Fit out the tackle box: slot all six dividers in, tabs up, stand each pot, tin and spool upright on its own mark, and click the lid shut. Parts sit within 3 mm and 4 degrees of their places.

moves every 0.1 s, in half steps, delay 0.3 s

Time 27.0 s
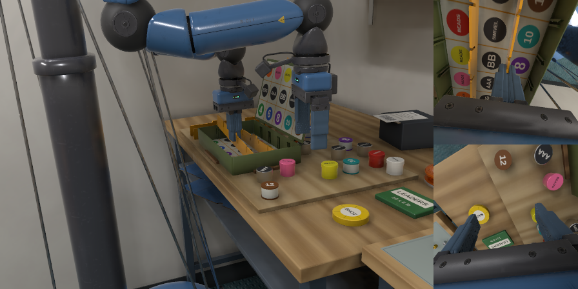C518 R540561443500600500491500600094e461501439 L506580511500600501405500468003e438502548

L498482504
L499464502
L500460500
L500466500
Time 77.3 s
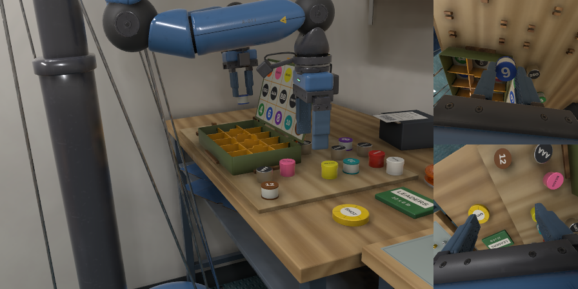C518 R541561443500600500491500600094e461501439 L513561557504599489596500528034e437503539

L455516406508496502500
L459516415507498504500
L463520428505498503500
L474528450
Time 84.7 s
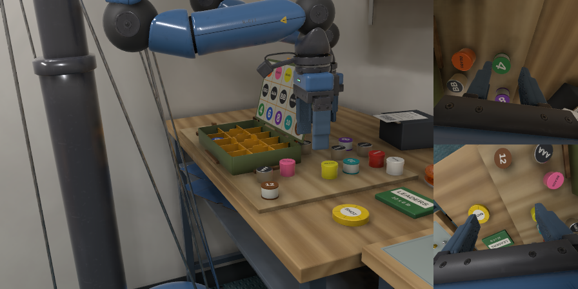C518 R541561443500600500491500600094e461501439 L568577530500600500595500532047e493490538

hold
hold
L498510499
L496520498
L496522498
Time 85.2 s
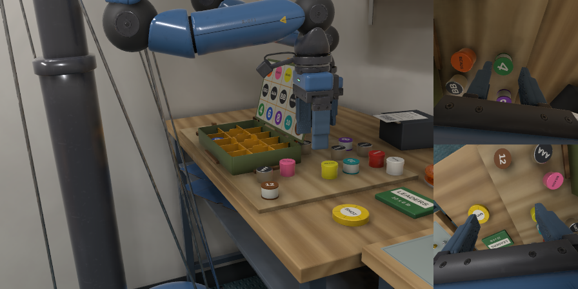C518 R541561443500600500491500600094e461501439 L568579529500600500595500532047e494490538

L496518498
L496510498
hold
hold
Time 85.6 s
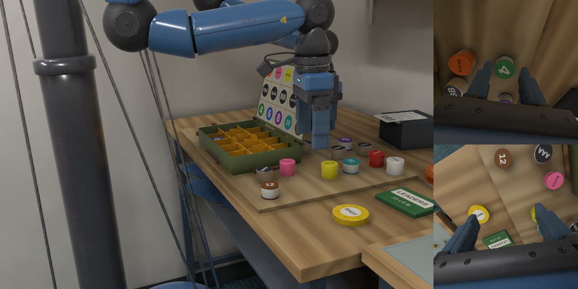C518 R541561443500600500491500600094e461501439 L567583529500600500595500532047e496489537

L499500502500500500460
L499500502500500500460
L500500500500500500460
hold
hold
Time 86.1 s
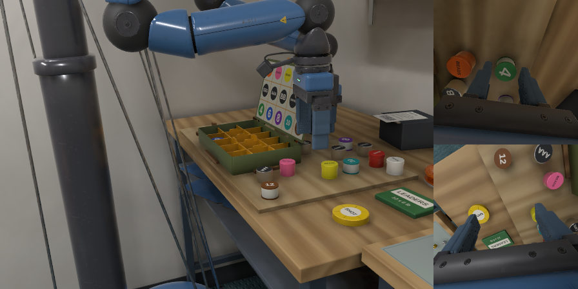C518 R541561443500600500491500600094e461501439 L567584529500600500595500532047e496489537

L500498500500500500465
hold
hold
hold
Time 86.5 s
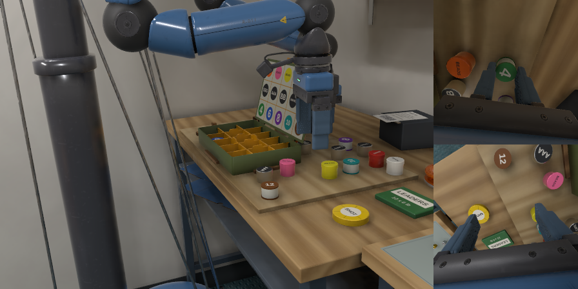C518 R541561443500600500491500600094e461501439 L567584529500600500595500532034e496488537

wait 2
L504484502
L505464507
L500446525498500499500
L491436543496502498500
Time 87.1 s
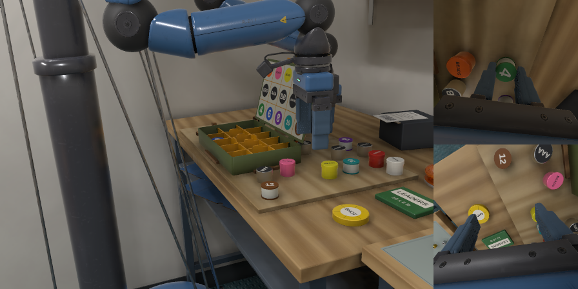C518 R541561443500600500491500600094e461501439 L567584529500600500595500532034e496489537

L480432559492504498500
L472432574492504498500
L465440583492506498500
L460450585489506499500
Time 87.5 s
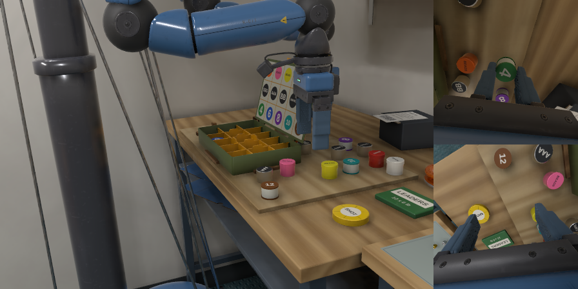C518 R541561443500600500491500600094e461501439 L567573534501600499595500531034e489493540

L452470586488504498500
L447488583488504496500
L437508575490504497500
L428522564492504498500
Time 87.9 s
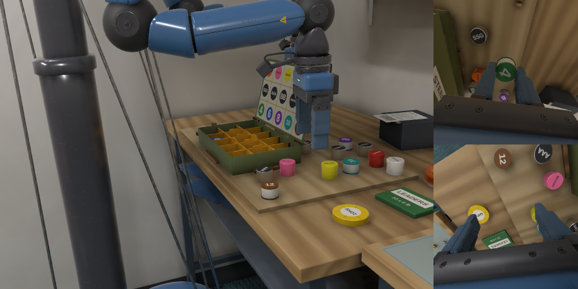C518 R541561443500600500491500600094e461501439 L558559554503599490596500527034e478497547

L421526542492502498500
L419522520
L412512496
L403504478504498502500
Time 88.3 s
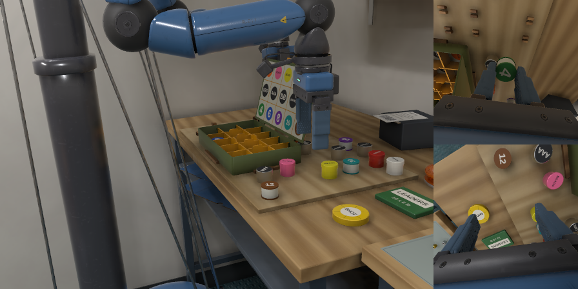C518 R541561443500600500491500600094e461501439 L543561569505598482597500524034e468500550

L401502461505496503500
L406502446507496504500
L415506434510496503500
L421510427512496504500
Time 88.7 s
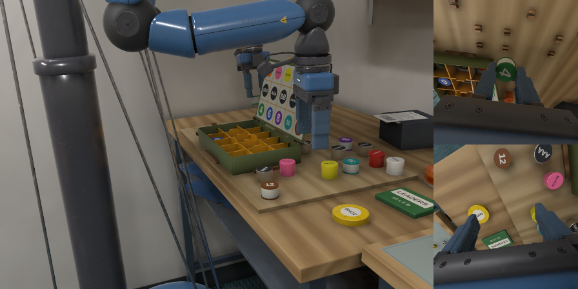C518 R541561443500600500491500600094e461501439 L523564567505598482597499526034e451503544

L426510422513496505500
L430508422513496505500
L437508431510496503500
L445510441508498502500
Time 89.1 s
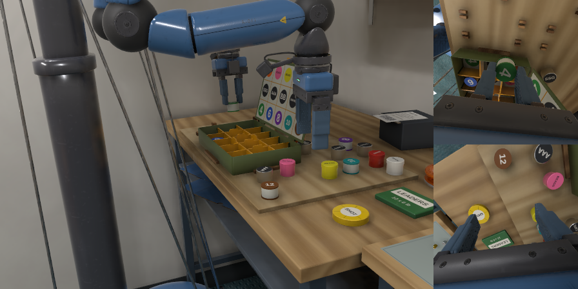C518 R541561443500600500491500600094e461501439 L505565552503600491596500529034e428501537

L462520462505498503500
L480530478
L492534489
L499532497
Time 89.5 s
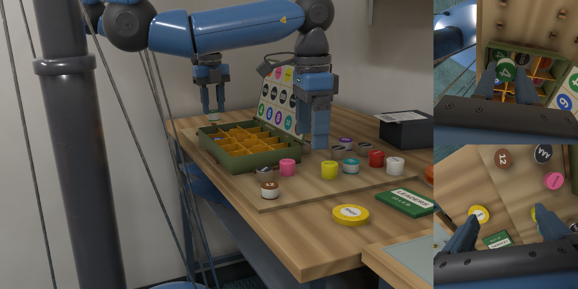C518 R541561443500600500491500600094e461501439 L493567539501600499595499531034e413496545

L501520498
L500506500
hold
hold
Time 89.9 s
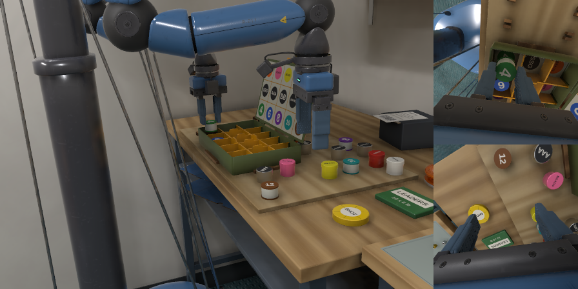C518 R541561443500600500491500600094e461501439 L490574536500600500595500531034e413496548

L500506500
L501512503
L501514503
L500514500502500501500
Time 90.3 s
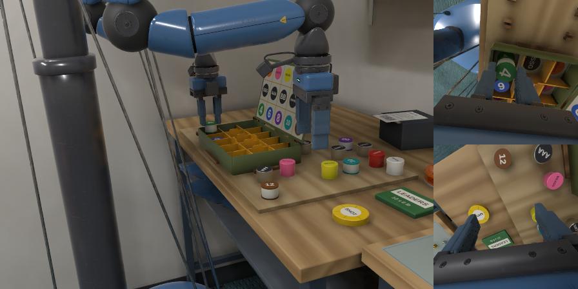C518 R541561443500600500491500600094e461501439 L490575536500600500595500531034e413496548

L501514498
L500516500500500500509
L499518502
L500516500
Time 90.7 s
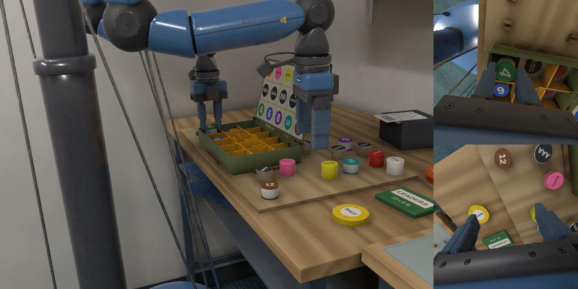C518 R541561443500600500491500600094e461501439 L490578536500600500595500531034e414497548

hold
hold
hold
hold
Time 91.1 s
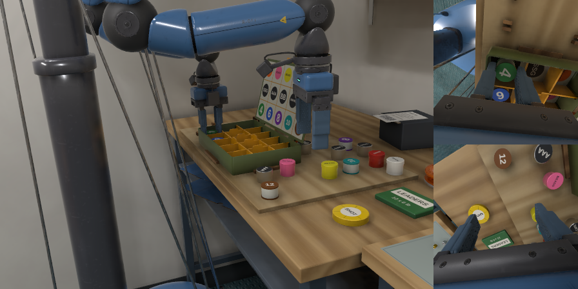C518 R541561443500600500491500600094e461501439 L490582536500600500595500531035e415497548

hold
L500500500500500500510
L500500500500500500503
hold
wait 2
